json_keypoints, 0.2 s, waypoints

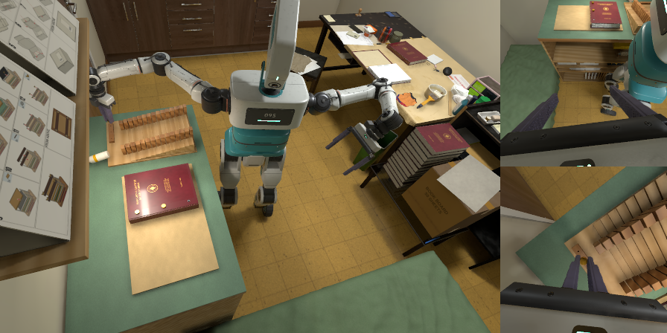R -74 -757 86, -1 -1 -100, 50 87 -1, 17. L 307 293 258, 14 -58 -80, -93 -35 10, 128. Base. Camera 986 -248 1151, -58 14 -80, 8 99 12
{"right": {"points": [-73.3, -756.0, 206.3, -83.6, -773.0, 86.5, -64.9, -740.5, 86.1]}, "left": {"points": [290.5, 362.1, 354.9, 237.8, 266.7, 265.5, 375.6, 318.6, 251.3]}, "base": [0.0, 0.0, 0.000]}

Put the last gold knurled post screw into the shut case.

{"right": {"points": [-56.5, -741.9, 218.3, -60.8, -752.3, 98.4, -53.8, -733.3, 98.2]}}
